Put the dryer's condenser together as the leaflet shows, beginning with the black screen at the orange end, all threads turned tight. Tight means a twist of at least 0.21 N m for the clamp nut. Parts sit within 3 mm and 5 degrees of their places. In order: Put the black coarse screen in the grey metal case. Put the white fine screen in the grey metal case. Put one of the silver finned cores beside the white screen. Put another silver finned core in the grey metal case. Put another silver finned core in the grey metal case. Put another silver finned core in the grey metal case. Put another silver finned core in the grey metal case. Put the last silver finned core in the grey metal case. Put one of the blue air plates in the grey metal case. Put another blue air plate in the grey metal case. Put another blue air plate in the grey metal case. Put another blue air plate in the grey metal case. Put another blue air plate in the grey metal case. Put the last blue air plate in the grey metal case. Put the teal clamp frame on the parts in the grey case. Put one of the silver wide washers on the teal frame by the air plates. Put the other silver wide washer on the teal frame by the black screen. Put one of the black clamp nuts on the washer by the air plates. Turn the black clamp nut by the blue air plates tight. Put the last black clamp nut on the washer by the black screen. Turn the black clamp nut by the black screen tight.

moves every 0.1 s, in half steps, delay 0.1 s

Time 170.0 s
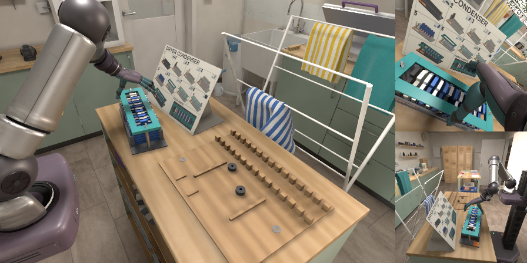C537 R433618476501600508592496539096t514475616i521618617m504618618r487619615l473612596e440528386

hold
Rl499503498
Rt500501501i499498502m500493502r500498500
Rt500504503i497495504m500470501r500477504l500494504
Rt501508505i495491505m501436480r501439492l502464512
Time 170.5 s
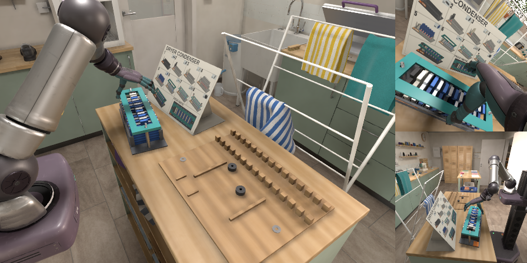C537 R433618476501600508592496539096t515476616i521617617m504616618r487618615l472614595e440528386

Rt502510506i496490505m502438459r502429464l506433495
Rt500508504r502453453l507437463
Rm502489477r501485465l505465457
Rm501497491r501497487
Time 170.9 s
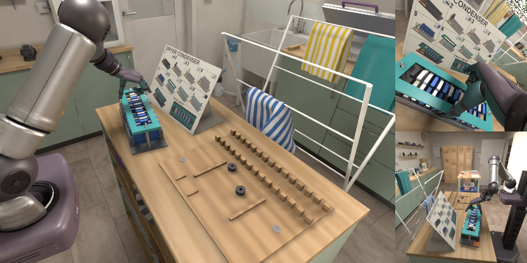C537 R433618476501600508592496539076t516486622i516607623m506546584r489543583l477546589e440528386

Rr500499496
R501498494t499506502i499494502m500500498r500499495l500501495
R517500478t499512502i499488502r500500496e512496486
R537502454498500499500t500511501i500488501e521486466
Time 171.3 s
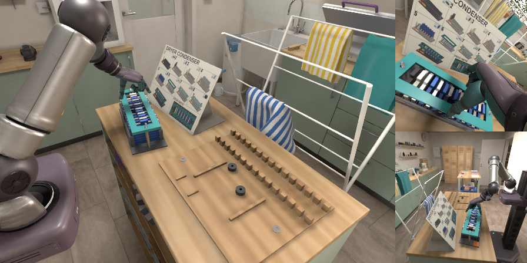C537 R433618476501600508592496539070t515489623i516605624m507543575r490540569l479538562e440528386

R563502425497502501500t500511499i500489497e530472443
R583502402496502500500t500508495i500490490e531462424
R594504390t500510489i501487483e529458411
R598506383496502500500t501511484i501489486e523458405
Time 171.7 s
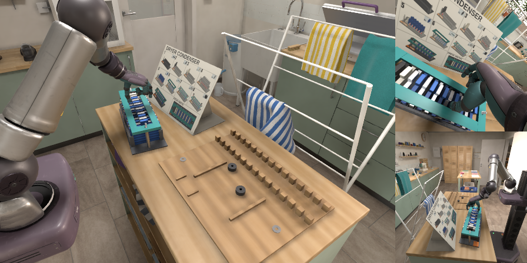C537 R441618468501600506592497539046t515504623i515587622m506544574r490540566l479539560e443524378

R600506382t501510487i501490493e517460404
R600506382495504502500t501509492i500497498e512464406
R600506382t500503497i500496499e505466409
R600508382495504502500t500505499e502470411
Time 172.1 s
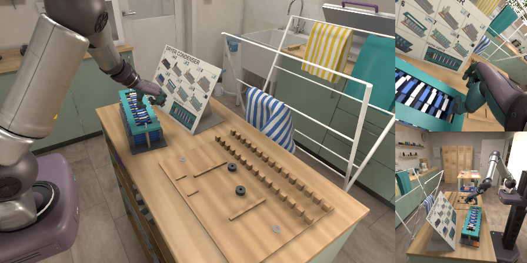C537 R457619450501600505593498538026t516518607i516573608m506544574r490540566l479539560e447517363

R598514383t500503499i501496499m500500499r500500499e501476420
R596526386496502500500t500502500i500499500m499500500r501500500e506486432
R585554398t500502499i500496499m500500499r500500499
R572586412496502500500t501507499i501493498m500500497r500500497l500500497
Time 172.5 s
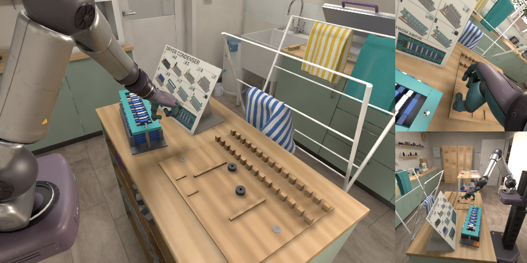C537 R473622432500600502593499536020t516522606i517570607m506544574r490540566l479539560e447513350

R554614432t501500501i500502501m500500501r499500500l501500500
R541630447t500498501r500500501l500500501e580566524
R527624465m500500502
R515606477
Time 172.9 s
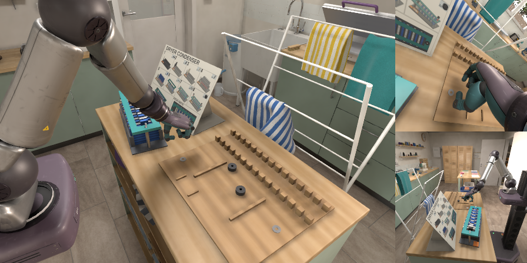C537 R483637420500600500593500536018t517524606i517570608m506543574r490540565l479539559e455519350

R505570487
R501538494
hold
hold
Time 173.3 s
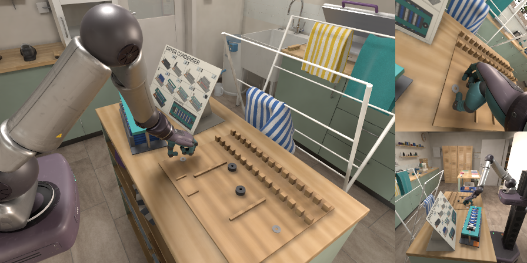C537 R485651418500600500593500536020t517522606i517572608m506544574r490540566l478539560e464527353

R499500497
hold
R499500497
R499512497
R498524499
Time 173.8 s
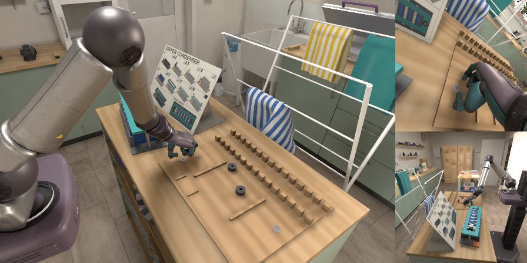C537 R485651418500600500593500536020t517522606i517572608m506544574r490540566l478539560e464528353

R498532499
R500532500
R499526497
R499516497
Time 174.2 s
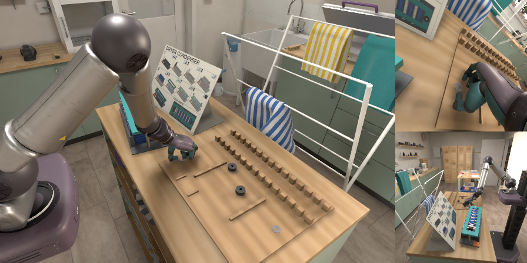C537 R485656418500600500593500536020t517522606i517572608m506544574r490540566l478539560e467532355

R499508497
hold
hold
Rt501505500i500495501
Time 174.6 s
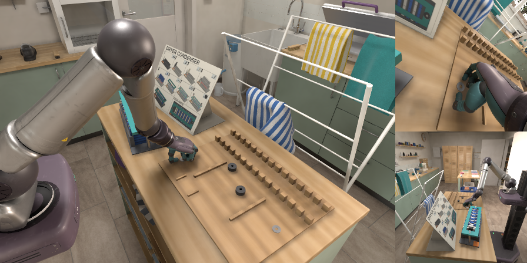C537 R485658418500600500593499536020t517522606i517571607m506544574r490540566l478539560e468533356

hold
hold
Rt500502500i501495500
hold
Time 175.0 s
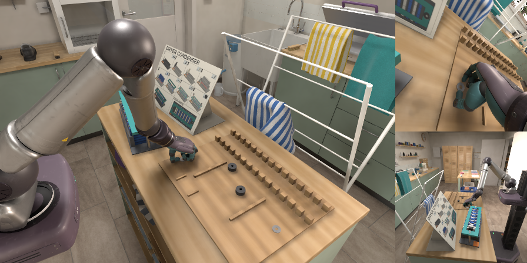C537 R486658418501600500593499535013t517527606i517567607m506543574r490540566l478539560e468533356

Rt500502500i500495500
Rt500503500i500496500
Ri500496501
Rt500499500i500500501
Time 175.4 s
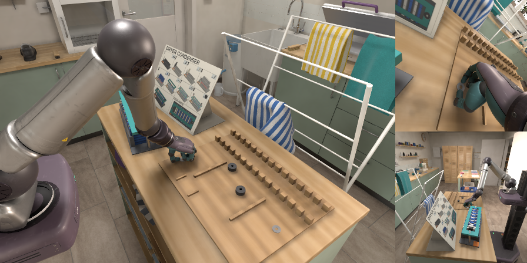C537 R485658418500600500593500536009t517529606i518562607m506543574r490540566l478539560e468533356

Rt500502499i500498499m500500499r500500499l501500499
Rt500503498i500497498m500500497r500500497l501500497
R497502496t501504499i501496499m500500497
Rm500500497r500500497l501500497
Rt500503499m500500497r500500497l500500498
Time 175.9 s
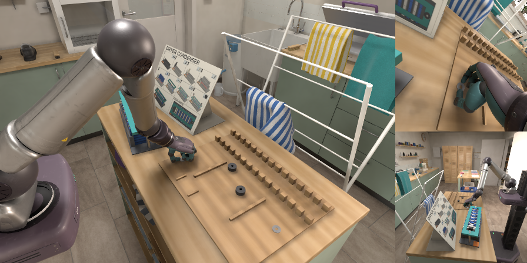C537 R485658418500600500593500536008t517529606i518563607m506543572r490540563l479539557e468533356

Rm500500497l500500498
Rm500500497r500500497l500500498
hold
Rm500500497r500501498l500501498
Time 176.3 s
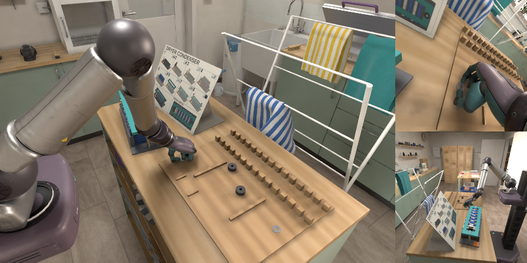C537 R485658418500600500593500536008t518530607i518562608m506544567r490540560l479539554e468533356

R499500497
R499494497
R499488497m500501499r499501499l500501499
R499480497
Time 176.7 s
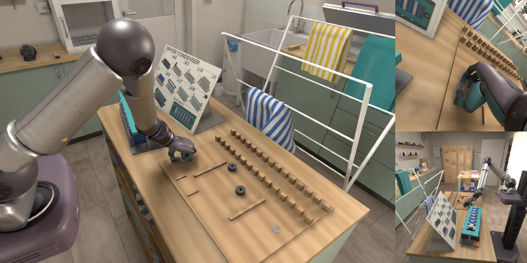C537 R485657418500600500593500536008t518530607i518562608m506544565r490541558l478540553e468533356

R497470498
R494460499
R489434503
R483406506
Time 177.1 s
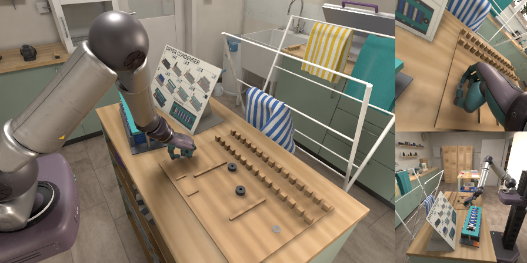C537 R485653418500600500593500536009t518530607i518562608m506545564r490542558l478541552e466530355

R474384510
R464374514
R448380524500498500500
R434390532e425444474
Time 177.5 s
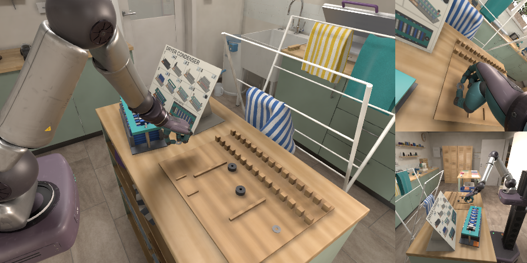C537 R481636420501600500593499535009t518530607i518562608m506545564r490542558l478541552e455518350

R413418541499496502500
R399444549
R386468556499496502500
R384484556500496500500
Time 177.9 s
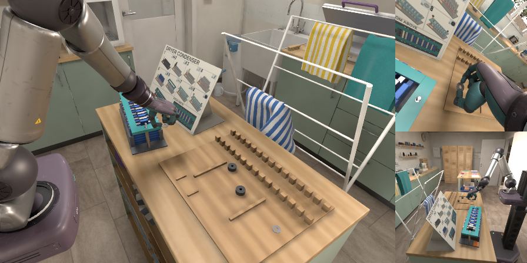C537 R468623427500600500593500537009t518530607i518562608m506545564r490542558l478541552e444511348

R395492549
R413496541
R442498525500498500500
hold
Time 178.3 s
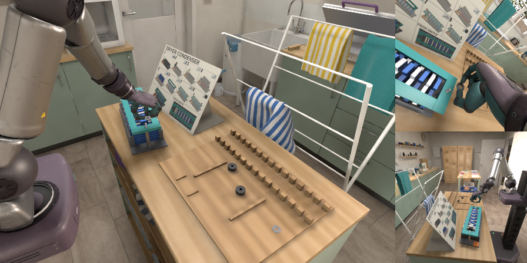C537 R452622435500600500592500538009t518530607i518562608m506545564r490542558l478541552e441511355

hold
hold
hold
R500510500e514510508
R502522501
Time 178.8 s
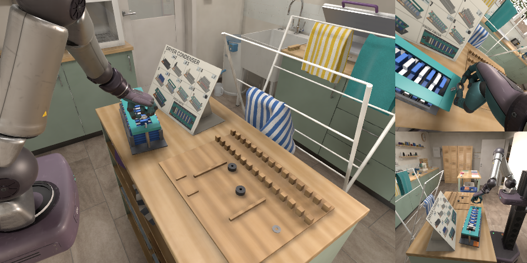C537 R450622436500600500592500539009t518530607i518562608m506545564r490542558l478541552e441512357

R502532501
R501534498
R499528497
R497520496
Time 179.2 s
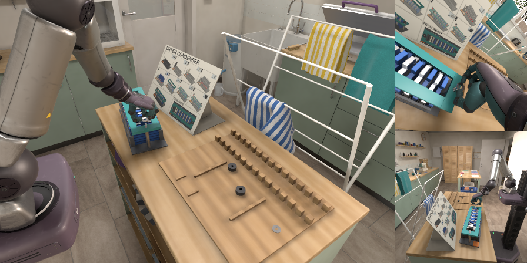C537 R450626436500600500592500539009t518530607i518562608m506545564r490542558l478541552e443514360

R499514497
R499510497
R499508497
hold
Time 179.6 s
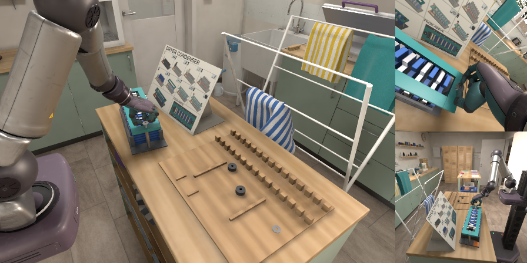C537 R450629436500600500592500539009t518530607i518562608m506545564r490542558l478541552e445516362

hold
hold
hold
R499504497
R499510497
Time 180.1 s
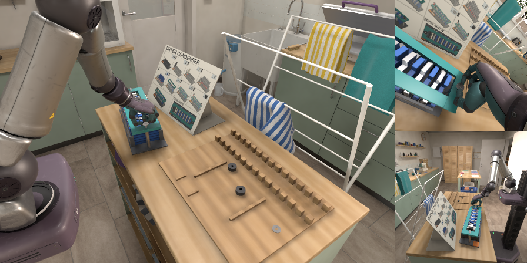C537 R450630436500600500592500539009t518530607i518562608m506545564r490542558l478541552e445516363

R499516497
R499518497
hold
hold
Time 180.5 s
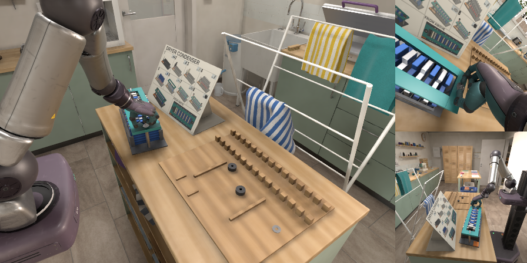C537 R450632436500600500592500539009t518530607i518562608m506545564r490542558l478541552e446517364

hold
hold
Rt500502499i500496498r500501500
Rt500501499i500499499r500501500
Rt500499500i500501500r500499500
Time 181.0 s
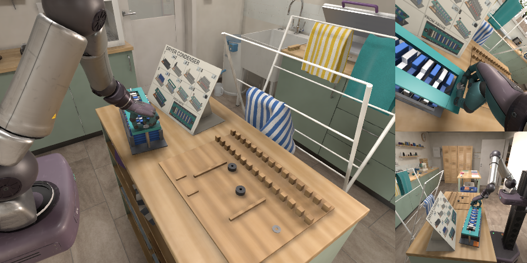C537 R450633436500600500592500539009t518530607i518562608m506545564r490542557l478541552e446518365

R499494497t500496501i500503500r500499500
R504474493500498500500t500494500i500505500
R511450485t499493501i499508500m500499504r500500503l500499503
R536434465502494501500t499496499m500499507r500500504e477458423
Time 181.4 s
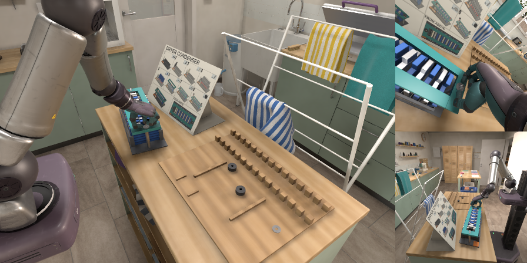C537 R450632436500600500592500539014t518526608i518565608m506545564r490541558l478541552e446517364

R560434442502490501500m500499507
R587452423500484500500m500500505r500500502l501498503
R600476412500482500500m500500503r500500502l501498503
R606498406500480500500r500500502
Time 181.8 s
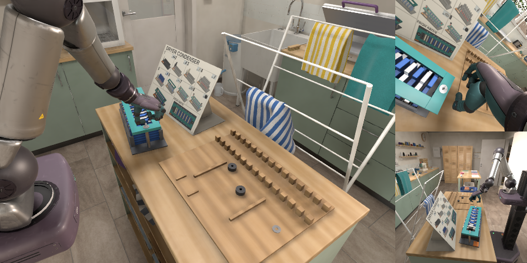C537 R458623430500600500590500543020t517522607i517571608m506543572r490541562l478539555e441510351

R608512402500480500500r500500502l501500502e494490428
R608518402500480500500m500500501r500500502e507498435
R609524400500480500500r500500502l500501501
R608526402500480500500l500501501
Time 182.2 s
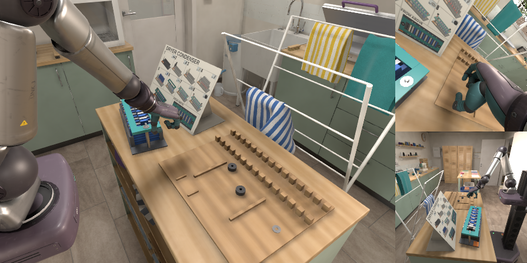C537 R475623415500600500585500553020t517522607i517571608m506543574r490541564l479538558e440508339

R608528402500480500500r500499501
R608528402501480498500
R607528404501480498500e538524453
R602528408501482498500e556540424
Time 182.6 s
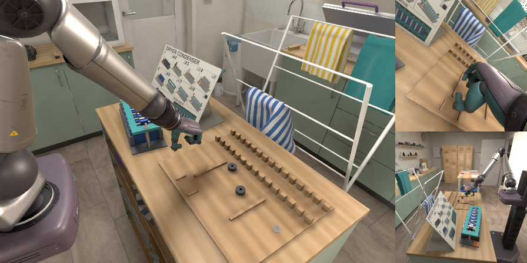C537 R492628401500600500579500562020t517522607i517571608m506543574r490540566l479539559e444509331

R599526413500484500500
R599524413500484500500
R601524410500482500500
R603524406503480499500
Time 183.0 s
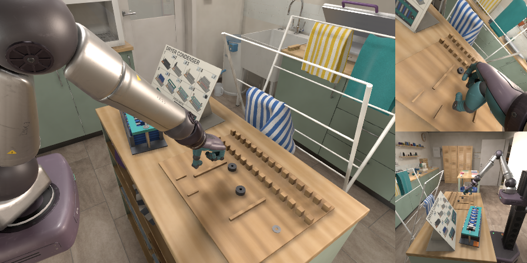C537 R508633387500600499573501569020t517522607i517571608m506543574r490540566l479539559e454518315

R606524406503478499500
R607526404501478498500
R608528405501478498500
R607528404501480498500e519654412
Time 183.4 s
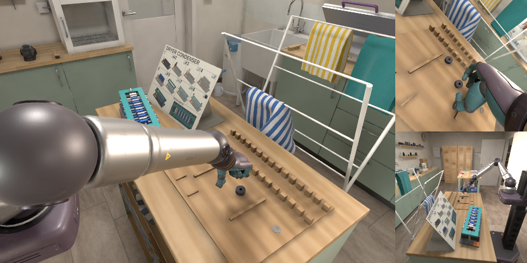C537 R525637373499600500565500576020t517522607i517571608m506543574r490540566l479539559e463541289

R607530404501480498500
R606532406501480498500
R605536407500480500500
R588546421500482500500
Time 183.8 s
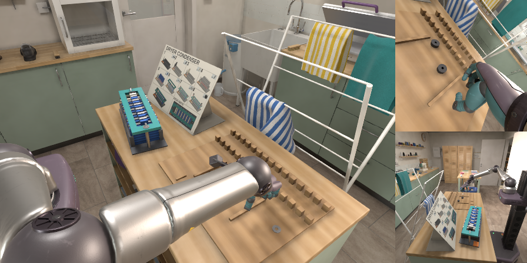C537 R542641358500600500556500583020t517522607i517571608m506543574r490540566l479539559e466564277

R565556440500486500500
R538552464e517566507
R519534483
hold
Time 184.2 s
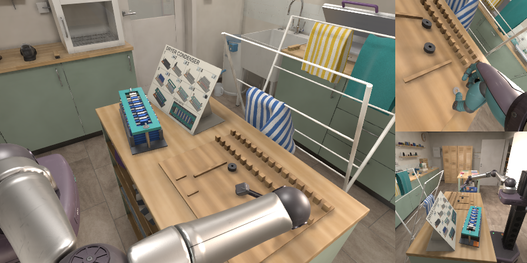C537 R554649347499600501549500587020t517522607i517571608m506543574r490540566l479539559e470578277

hold
hold
hold
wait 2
R496498503
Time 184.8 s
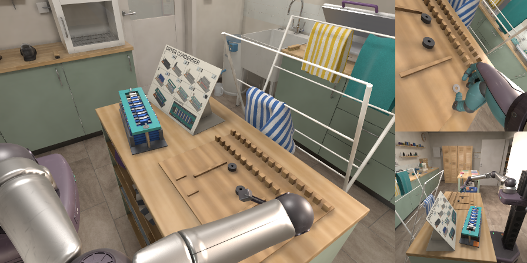C537 R556651346500600500549500587020t517522607i517571608m506543574r490540566l479539559e470581277

hold
R495498504
hold
hold
hold
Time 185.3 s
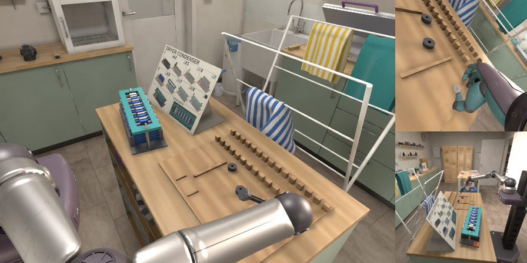C537 R555651347500600500549500587020t517522607i517571608m506543574r490540566l479539559e470580277

R500500500
R501510498
R501522498
R501530498
R500532500
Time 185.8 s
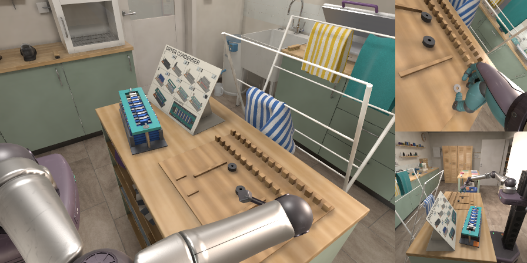C537 R556653346499600500549500587020t517522607i517571608m506543574r490540566l479539559e471581278

R498524499
R497518501
hold
hold
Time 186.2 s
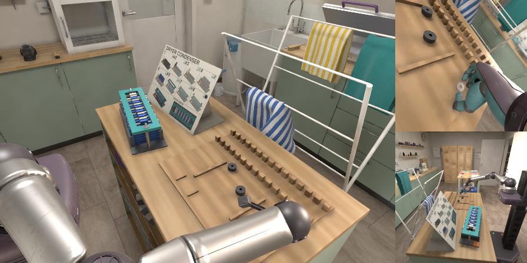C537 R556657346499600501549500587020t517522607i517571608m506543574r490540566l479539559e471584278

hold
R497500501498500499500t500505500i500495500
hold
Ri500495500
Rt501502500i501495501
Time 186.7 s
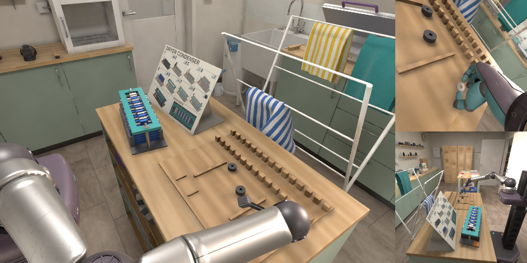C537 R556658346500600500549500587014t517526607i517567607m506543574r490540566l479539559e471584278

hold
Rt500502500i500495500
Rt500503500i500495500
Rt500503500i500495500
